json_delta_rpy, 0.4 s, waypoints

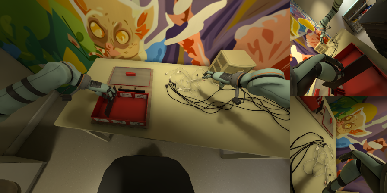R 539 -336 141, 40 -21 -89, 70 70 15, 81, tips 13 -10 103, 18 89 104, 3 90 105. L 441 187 125, 0 -12 -99, -14 98 -12, 0, tips 14 -37 103, 24 -46 105, 4 -50 106. Base. Head 2 44. Camera 186 2 533, 55 2 -84, 3 -100 -1

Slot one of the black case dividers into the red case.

{"right": {"position": {"x": -0.4, "y": -0.2, "z": 0.2}, "rotation": {"roll": -0.1, "pitch": -0.1, "yaw": 0.0}, "thumb": {"thumb_x": -0.2, "thumb_y": 0.1, "thumb_z": 0.0}, "index": {"index_x": 0.0, "index_y": -0.2, "index_z": 0.1}, "middle": {"middle_x": -0.1, "middle_y": -0.1, "middle_z": 0.0}}, "left": {"position": {"x": -0.2, "y": -0.5, "z": -4.2}, "thumb": {"thumb_x": 3.9, "thumb_y": -27.2, "thumb_z": -16.5}, "index": {"index_x": -7.4, "index_y": 14.0, "index_z": -6.7}, "middle": {"middle_x": -0.2, "middle_y": 10.9, "middle_z": -4.6}}, "base": {"forward": 0.3, "left": 0.5, "turn_left": 0.0}, "head": {"pan": -0.1, "tilt": -0.1}}
